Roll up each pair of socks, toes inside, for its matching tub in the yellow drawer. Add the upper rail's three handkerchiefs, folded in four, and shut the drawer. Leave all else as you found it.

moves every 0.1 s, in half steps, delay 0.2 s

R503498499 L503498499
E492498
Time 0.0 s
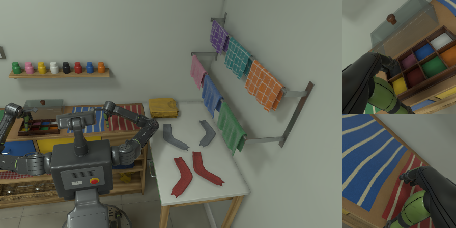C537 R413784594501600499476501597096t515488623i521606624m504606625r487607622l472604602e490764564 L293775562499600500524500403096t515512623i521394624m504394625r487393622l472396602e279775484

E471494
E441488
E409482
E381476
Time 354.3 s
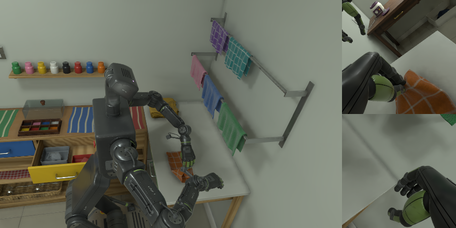C537 R574760451525595519575469558035t515522624i521571625m504571625r487573622l472575609e514697361 L544782497503599485480516597000t513458624i519449626m505452624r488453622l472451610e490722583

L505532470520500504500e541488454
L504530474518500503500
L500528479516500503500
L498520487514500502500
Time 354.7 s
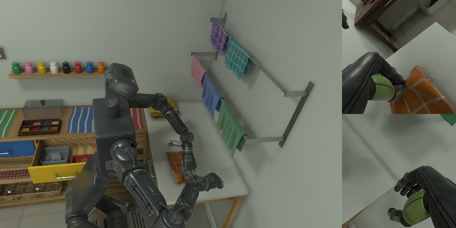C537 R574760451525595519575469558035t515522624i521571625m504571625r487573622l472575609e514697361 L545789491499600499480500598000t513458624i519449626m505452624r488453622l472451610e499720574

L498514491510500501500
hold
L498502501
hold
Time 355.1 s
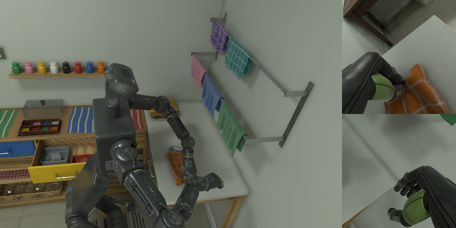C537 R574760450525595519575469558035t515522624i521571625m504571625r487573622l472575609e514697361 L546794488498600509480491598000t513458624i519449626m505452624r488453622l472451610e503719567

hold
L498498499
Lt504484494i501511496m500500499r500498500l500497500
L497496497t503497498i502499500m499494501r500492500l499494500
L497496497t502504500i501496499m499493501l499489501
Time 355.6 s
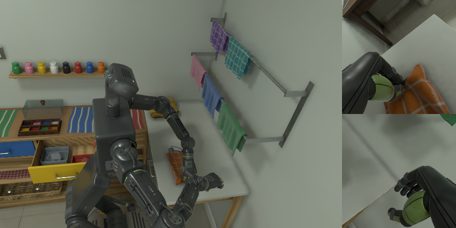C537 R574760451525595519575469558035t515522624i521571625m504571625r487573622l472575609e514697361 L546794488498600509480491598000t513458624i520449626m505452624r488453622l472451610e503720567

L499496498500502500500t501510500i499491499m500490501r500489500l499488500
L499496498t502509501m500494501r500494500l501495499
Lt501509500i500491500m500493500r500492500l501494499
L498496499m500494500r500494500l500495500
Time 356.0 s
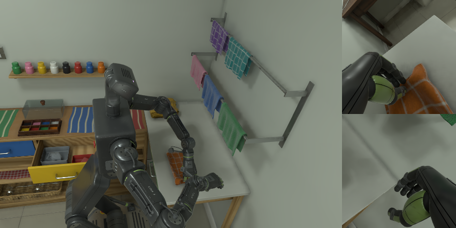C537 R574760451525595519575469558035t515522624i521571625m504571625r487573622l472575609e514697361 L546794488498600509481491598006t515464624i521443625m504442625r488443621l472439610e504720566

L498496499t500504500i500496500m500495500r500494500l500494500
L499496498t500505500i500496500m500495500r500495500l500494500
L499496498
Lt500505500i500495500m500495500r500495500l500495500
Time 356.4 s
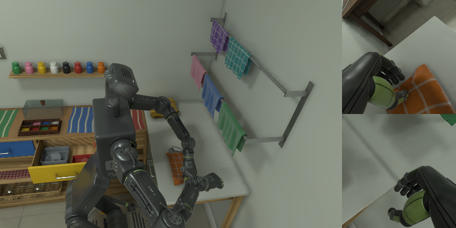C537 R574760451525595519575469558035t515522624i521571625m504571625r487573622l472575609e514697361 L546793487498600509481491598020t515471624i521435625m504436625r487435621l473433609e504719566

L498496499i500497500r500497500l500497500
L498496499t500505500i500495500m500495500r500495500l500496500
L498494499t500503500i500497500r500497500
L498492499t500504500i500497500m500497500r500496500l500496500
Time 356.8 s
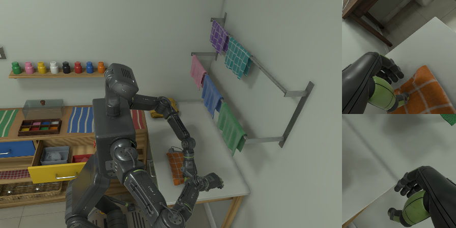C537 R574760451525595519575469558035t515522624i521571625m504571625r487573622l472575609e514697361 L546793486498600509481491598031t515476624i521430625m504430625r487430622l473428609e504719565

L498482501498500499500i500498500m500498500r500498500
L497474503496500499500
L496470505496500499500
L496472505496500499500
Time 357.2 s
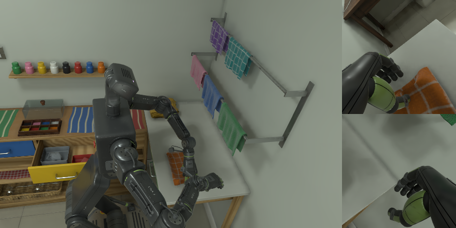C537 R574760451525595519575469558035t515522624i521571625m504571625r487573622l472575609e514697361 L546790486498600508481492598038t515480624i521427625m504427625r487426622l473424609e504719566

L496476505
L496484505498500499500
L498490501
hold
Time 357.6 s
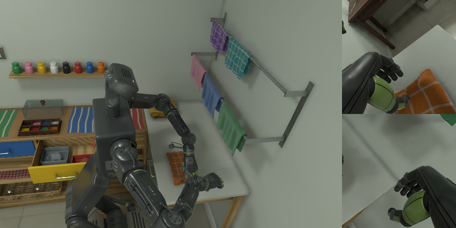C537 R574760451525595519575469558035t515522624i521571625m504571625r487573622l472575609e514697361 L546785487499600505481494598039t515480624i521426625m504426625r487426622l473423609e503717568

hold
hold
L496516505
L496534507t500498500l500501500e497514495
L493544508t500499500
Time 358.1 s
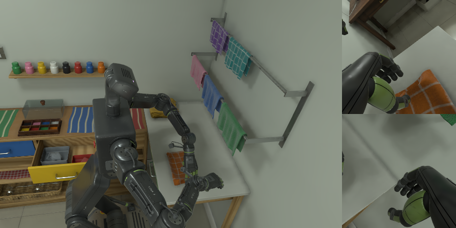C537 R574760451525595519575469558035t515522624i521571625m504571625r487573622l472575609e514697361 L546785487499600505481495598039t515480624i521426625m504426625r487426622l473423609e503716569

L494538505
L494524505
L495506503501500498500
hold
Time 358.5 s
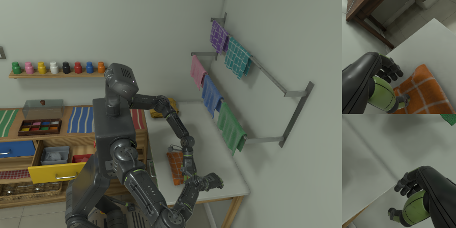C537 R574760451525595519575469558035t515522624i521571625m504571625r487573622l472575609e514697361 L545793488499600505481495598038t515479624i521426625m504426625r487426622l473424609e502720568

hold
hold
L498500499
hold
L498502501
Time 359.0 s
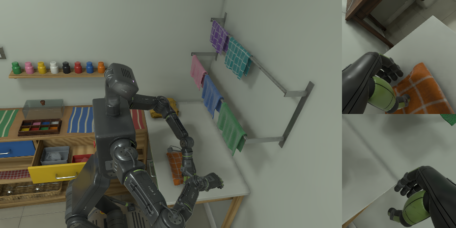C537 R574760451525595519575469558035t515522624i521571625m504571625r487573622l472575609e514697361 L545794488499600505481495598038t515479624i521426625m504426625r487426622l473424609e502721568

hold
L498502501
L498504501
hold
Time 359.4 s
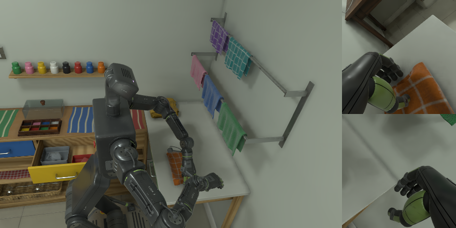C537 R574760451525595519575469558035t515522624i521571625m504571625r487573622l472575609e514697361 L545795488499600505481495598038t515479624i521426625m504426625r487426622l473424609e502721568

L498502501
L498502501
L498502501
hold
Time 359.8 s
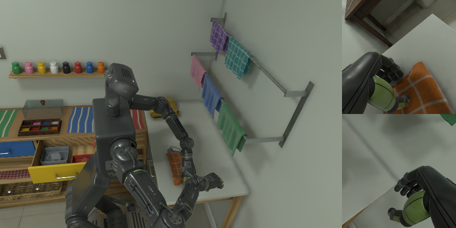C537 R574760451525595519575469558035t515522624i521571625m504571625r487573622l472575609e514697361 L545796488499600505481495598038t515479624i521426625m504426625r487426622l473424609e502722568

hold
L497502503t500498500r500505500l500505500
L496502507t500491499i500504500m500502500
L495502509t501486497i500507499m500504499
L497502510t501481495i499511498m500506499r500503500l500502500
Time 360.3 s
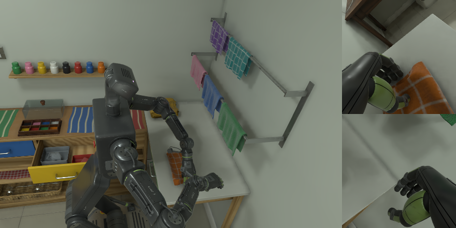C537 R574760451525595519575469558035t515522624i521571625m504571625r487573622l472575609e514697361 L545796488500600505481495598037t515478624i521427625m504426625r487428622l473427609e502722568

L495502509t501488497m500505499r500503500l500503500
L495500509t501489497i500508499m500505499r500504500l500504500
L496500507i500506499m500505499r500504500l500504500
L498500508t500494498i500505499m500505499r500504500l500504500
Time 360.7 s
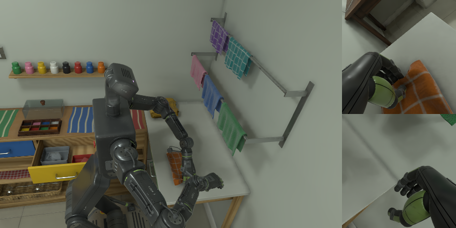C537 R574760451525595519575469558035t515522624i521571625m504571625r487573622l472575609e514697361 L545796490499600505481495598010t516460620i520437623m504432624r487433622l473431609e501722569

L498500508t500496499i500504499m500504500r500504500l500504500
L495502509t500496499i500504499m500503500r500503500
L495502509t500496499m500503500r500503500l500502500
L495504509t500495499i500505499l500502500
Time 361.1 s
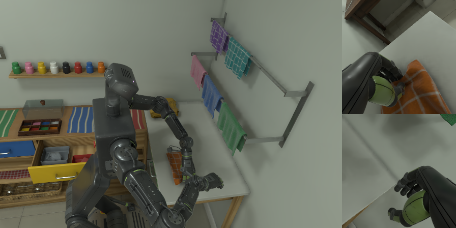C537 R574760451525595519575469558035t515522624i521571625m504571625r487573622l472575609e514697361 L545797491499600505481495598001t517455619i521441623m504438623r487438622l473436609e500722570

L495502509i500506499m500503500r500502500l500502500
L495502509t500494498i500507499r500502500l499502500
L495504509i500508498m500503499r500502500l499502500
L496504507t500493497m500503499r500502500l500502500
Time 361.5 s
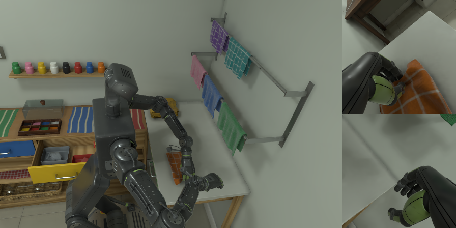C537 R574760450525595519575469558035t515522624i521571625m504571625r487573622l472575609e514697361 L544796492499600505481495598000t517454620i521440624m504440624r487441622l473438609e500722571

L496502505i499508498m500503499r500502500l500502500
hold
Lt501492497
Li500509497m500503499r500501500l500501500
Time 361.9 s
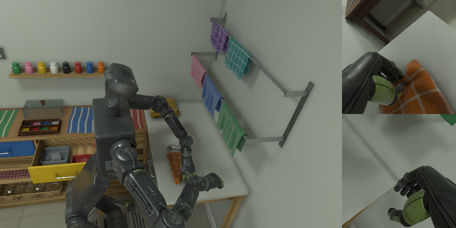C537 R574760451525595519575469558035t515522624i521571625m504571625r487573622l472575609e514697361 L544796493499600505481495598000t516455620i521441624m504441624r487443622l472441609e499722571

hold
Lt501491496m501503499l500501500
Lm501503499
hold
Lt501486494i499512496m500505499
L497502503t501485493m500505498
L497500503t501484493i499513495r500501500l500501500
Li499514495m500506498
L498500501r500501500
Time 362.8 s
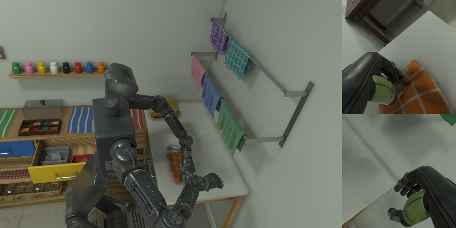C537 R574760451525595519575469558035t515522624i521571625m504571625r487573622l472575609e514697361 L544796493499600505481495598000t517455621i521441625m504442624r487444622l472443609e499722571

Lt501483492r500501500l500501500
L498500501i499515495r500501500
Lm501506498r500501500l500501500
Lr500501500l500501500
Lt501482491i499516494m500506497r500501500l500501500
Lr500501500l500501500
L497496503498500499500
L498486506496500499500m501506498
L498474508492500498500
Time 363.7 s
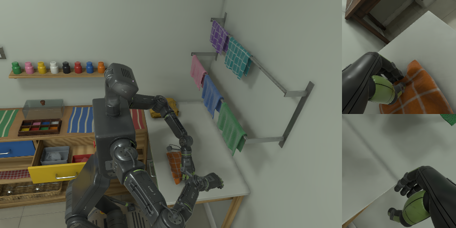C537 R574760451525595519575469558035t515522624i521571625m504571625r487573622l472575609e514697361 L544796493499600505481495598000t517455621i521441625m503444624r487447622l473445609e499722571

L497462512488500497500
L495458515484500497500t502481491r500501500l500501500
L496460522484498497500
L495464525482498497500m500506497
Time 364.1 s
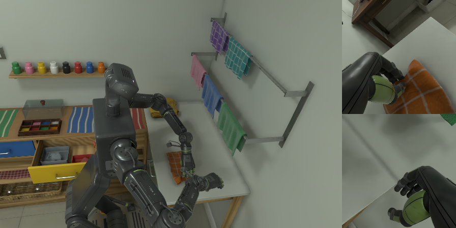C537 R574760451525595519575469558035t515522624i521571625m504571625r487573622l472575609e514697361 L544790495501600498481502598000t517455621i521441625m504444625r487447622l473445609e497721575

L493466529482500497500
L492470535482500497500
L489474536482500497500
L489478538484500497500
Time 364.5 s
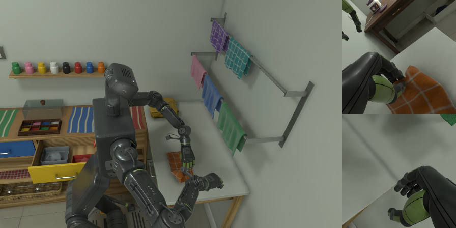C537 R574760451525595519575469558035t515522624i521571625m504571625r487573622l472575609e514697361 L543783500503599485480515597000t517454621i521441626m504444624r487448622l473446609e490722583

L489482536484500497500
L493486531488500499500e472506519
L495492524492500498500e482502511
L496494513494500498500e489500507
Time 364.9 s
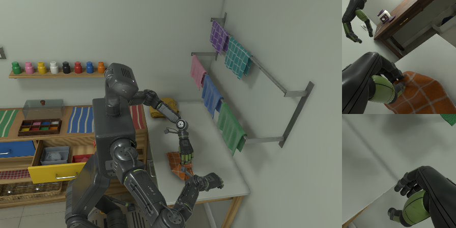C537 R574760451525595519575469558035t515522624i521571625m504571625r487573622l472575609e514697361 L541778507506596473481528594000t517454621i521441626m504445624r487448622l473446609e481724590

L496498507e495502503
Li499517493
hold
hold
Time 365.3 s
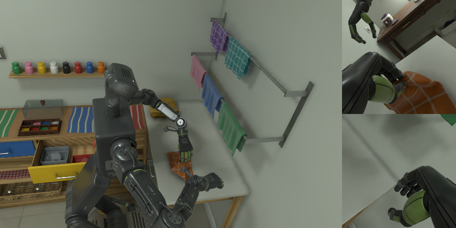C537 R574760451525595519575469558035t515522624i521571625m504571625r487573622l472575609e514697361 L541778510506595470481531593000t517454621i521440626m504445624r487448622l473446609e478724592

hold
L497498510496500499500
L494496521492500498500
L490498533488500499500
L490498541484502497500
L489500545482502497500
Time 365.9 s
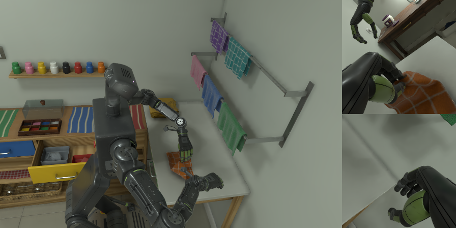C537 R574760451525595519575469558035t515522624i521571625m504571625r487573622l472575609e514697361 L541777512507594467481533592000t517454621i521440626m504445624r487448622l473446609e476725593

L489500545482500497500
L487504542484500497500
L487506542487500496500
L488512540487500496500e479510502
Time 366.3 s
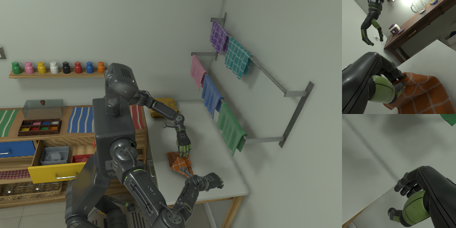C537 R574760451525595519575469558035t515522624i521571625m504571625r487573622l472575609e514697361 L539777520509589456483545587000t517454621i521440626m504445624r487448622l473446609e468729595

L488518540486500498500
L489522538488500499500
L488524534488500499500
L490526528488500499500
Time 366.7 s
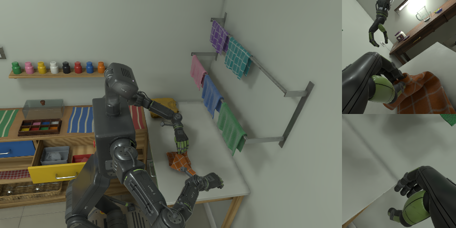C537 R574760451525595519575469558035t515522624i521571625m504571625r487573622l472575609e514697361 L537780529511584446484555582000t517453621i521440626m504445624r487448622l473446609e463732595

L492530527488500497500
L494532521490500497500
L494530515492500500500e502528478
L495524511494500500500
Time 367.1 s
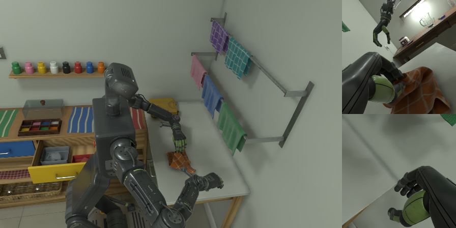C537 R574760451525595519575469558035t515522624i521571625m504571625r487573622l472575609e514697361 L535786535512578439485563577000t517453621i521440626m504445624r487448622l473446609e461737593

L494516507496500499500
L497506503
L498502499
hold
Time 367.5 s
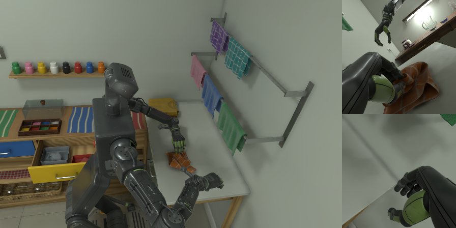C537 R574760451525595519575469558035t515522624i521571625m504571625r487573622l472575609e514697361 L534791538513575435485567573000t517453621i521440626m504445624r487448622l473446609e461741589

hold
L499488496502500501500
L501474490506500502500
L503462482510500501500
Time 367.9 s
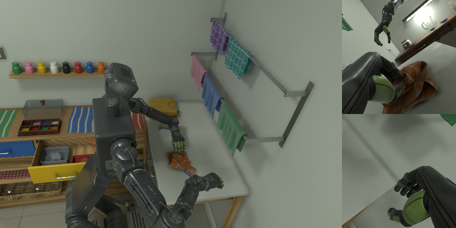C537 R574760451525595519575469558035t515522624i521571625m504571625r487573622l472575609e514697361 L535791538513575435485566573000t517453621i521440626m504445624r487448622l473446609e461741589

L504454474514500502500
L506454466516500503500
L508460461516500503500
L507466454514500502500
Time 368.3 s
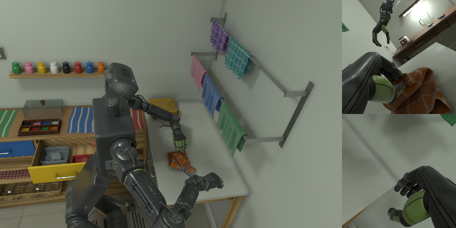C537 R574760451525595519575469558035t515522624i521571625m504571625r487573622l472575609e514697361 L535783533511580442484559579000t517453621i521440626m504445624r487448622l473446609e460738593

L506468452514500502500e523476507
L505476449518500503500
L505484447520500504500
L506492443520500504500
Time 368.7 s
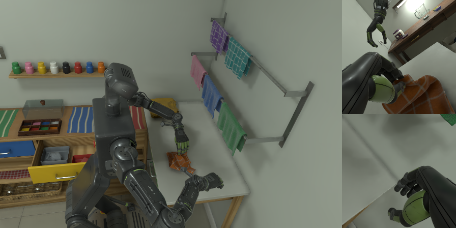C537 R574760451525595519575469558035t515522624i521571625m504571625r487573622l472575609e514697361 L537777524510587452483549585000t517453621i521440626m504445624r487448622l473446609e463733595

L507496442522500504500
L506498443524500505500
L504498443525500505500e563470477
L504502443527500506500e569466470
